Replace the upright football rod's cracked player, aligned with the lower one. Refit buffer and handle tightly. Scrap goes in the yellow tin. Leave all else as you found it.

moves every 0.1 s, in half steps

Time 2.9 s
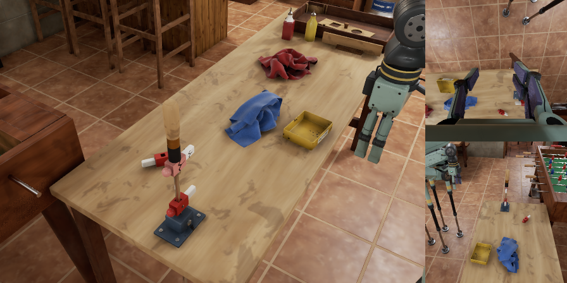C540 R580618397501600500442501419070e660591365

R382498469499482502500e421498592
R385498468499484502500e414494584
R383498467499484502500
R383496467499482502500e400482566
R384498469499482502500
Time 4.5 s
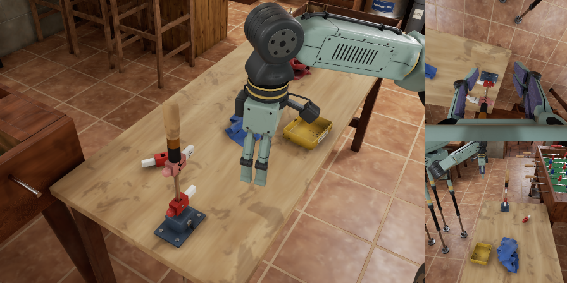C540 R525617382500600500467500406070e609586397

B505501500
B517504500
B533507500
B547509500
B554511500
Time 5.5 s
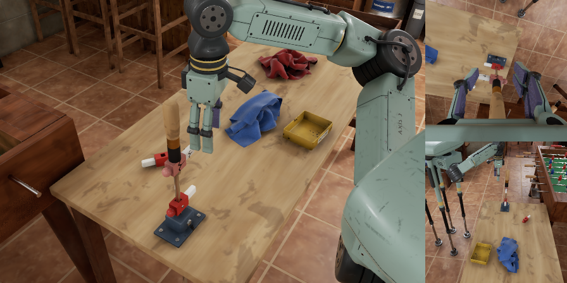C540 R502617403500600499467499406070e586586418

hold
hold
hold
hold
hold
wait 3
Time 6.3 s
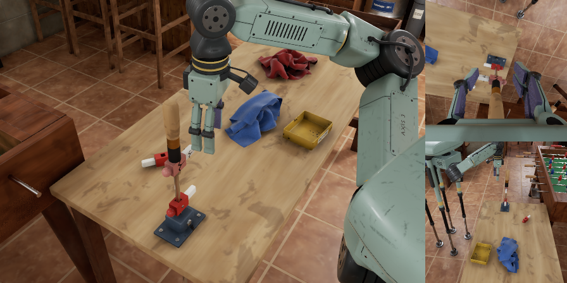C540 R503617402500600500467500406070e587586417

R488500503
R474500510500500500476
R451500517
R437500522
R430502523
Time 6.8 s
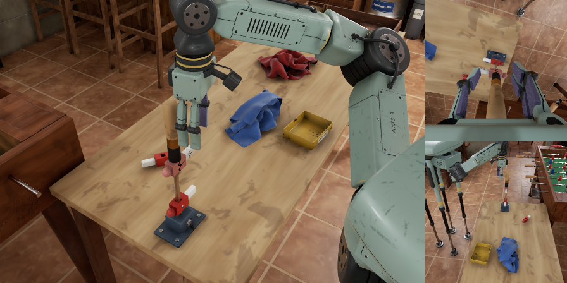C540 R496617405500600499467499406062e578585418

R435502523e442492498
R451500517502500501500
R468498512
R487500505
R495500502
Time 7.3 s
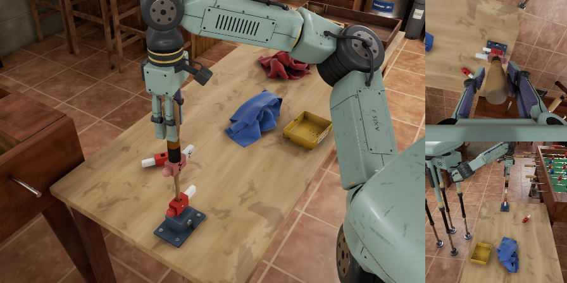C540 R483617409500600500467500406046e568584418

hold
R500500500500500500460
R500500500500500500460
R500500500500500500460
R500500500500500500460
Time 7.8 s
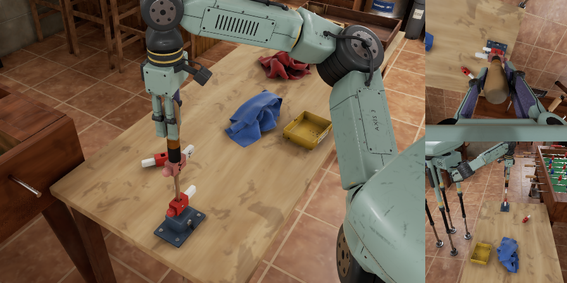C540 R483617409500600500467500406032e568584418

hold
hold
hold
hold
hold
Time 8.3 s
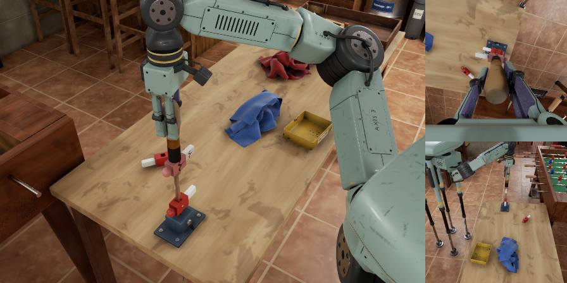C540 R483617409500600500466500406031e568584418

hold
R500500500500456500500
R500500500500414500500e486534520
R500500500500392500500
R500500500500392500500e483540519
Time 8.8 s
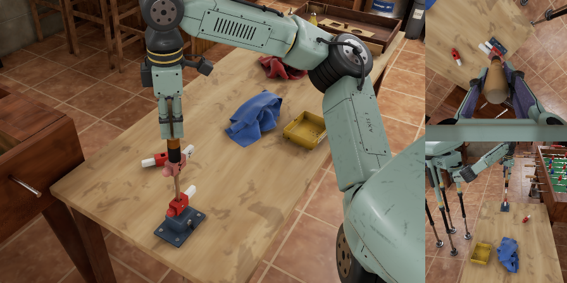C540 R483617409500600500523500403031e566590421

R502500501500392500500e490522508
R502500501500390500500e496510505
R501500503500392500500e499502502
R501500503500392500500e499502502
R501500503500390500500e501498498
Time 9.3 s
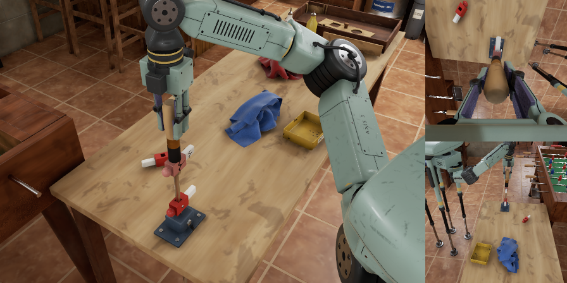C540 R483617409500600500593500463031e564593423

R499500502500392500500e500502500
R499500502500390500500e503494497
R499500502500394500500e499502502
R498500504500394500500e501496498
R498500504500392500500e497504501
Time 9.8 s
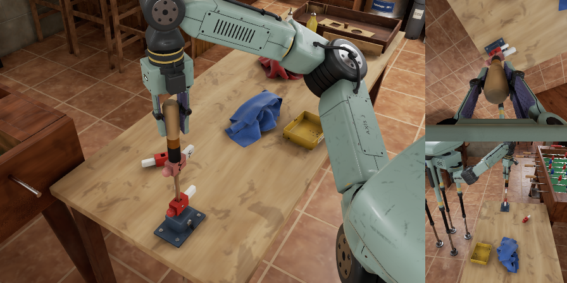C540 R483617409500600500588500548031e564593423

R498500504500392500500e501498498
R498502504500390500500e497506503
R498502504500390500500
R497502503500398500500e484528510
R497502501500434500500
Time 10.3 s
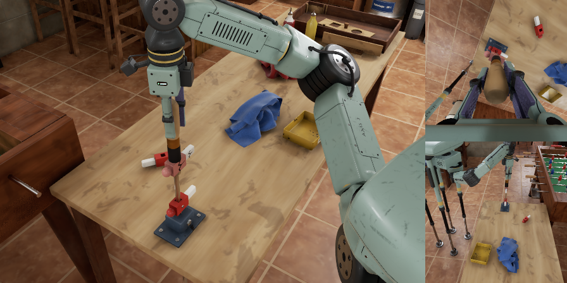C540 R483617409501600500505500600031e562597424

hold
hold
hold
R497502501499500502512
hold
hold
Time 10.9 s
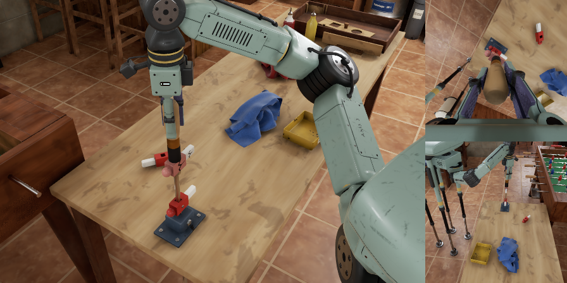C540 R483617409500600500500500600032e562598424

hold
hold
hold
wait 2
R500500500500524500500
R500500500500566500500e516472490
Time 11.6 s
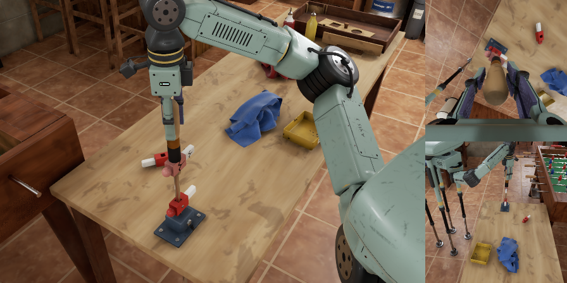C540 R483617409500600500506500600043e562597424

R500500500500598500500
R502498501500610500500e522454481
R500500500500612500500
R500500500500612500500e521454477
R500500500500612500500e515466482
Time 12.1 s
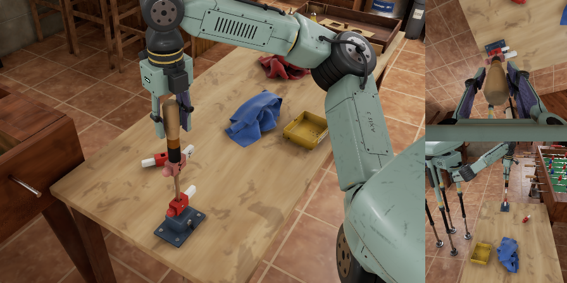C540 R483617409500600500584500554043e567587420

R502498501500610500500e507480490
R500500500500612500500e500500500
R500500500500612500500e501498498
R500500500500612500500e499502502
R500498500500612500500e500500500
